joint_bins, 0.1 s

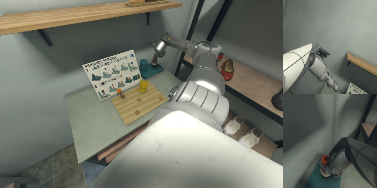R joints 6 83 -11 65 -137 55 -68, 520 -859 170, 52 -15 -84, -27 -96 0, 25, tips 14 22 134, 16 79 136, 7 47 80, -11 43 71. L joints 58 50 0 141 -128 96 -72, 504 107 562, 48 -77 -43, -88 -42 -23, 104, tips 9 10 133, 25 -112 135, 6 -113 135, -11 -113 131. Torso joints 821. Base. Head -53 50. Camera 100 -63 675, 38 -51 -77, -80 -60 0

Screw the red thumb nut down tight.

129 128 128 127 130 126 123 53 128 128 128 128 128 128 128 128 128 128 128 128 128 128 128 128 128 128 128 255 128 128 128 128 128 128 128 128 128 128 128 128 128 128 128 128 128 128
